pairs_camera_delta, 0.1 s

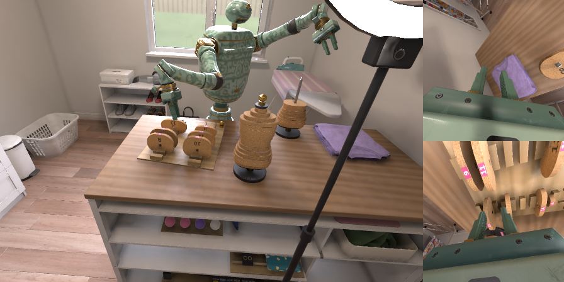R -166 -116 1020, 18 91 38, 20 -41 89, 31. L 572 -434 1033, 20 96 -20, -44 27 86, 29. Base. Camera 1443, 5 -84 -53

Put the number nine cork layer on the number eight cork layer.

R: position x=-55 y=+12 z=-6 rotation rx=+2.7 ry=+0.8 rz=-2.0 | L: position x=+0 y=+0 z=+0 rotation rx=+0.1 ry=+0.0 rz=+0.0 | base forward=+0 left=+0 turn_left=+0.0
